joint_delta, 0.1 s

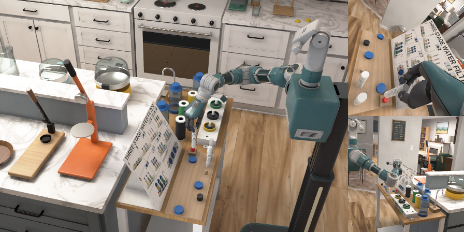R joints 54 44 -54 115 65 -71 8, 500 -46 1044, 0 1 -100, 62 79 1, 13, tips 16 31 124, 24 60 125, 7 59 125, -10 42 56, -22 41 51. Torso joints 790. Base. Camera 415 1377 2185, 10 -79 -60, -99 -14 2

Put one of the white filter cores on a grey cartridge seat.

R486578537490575521421487t501516495i498493498m499491496r499502499l500501499 B500500500
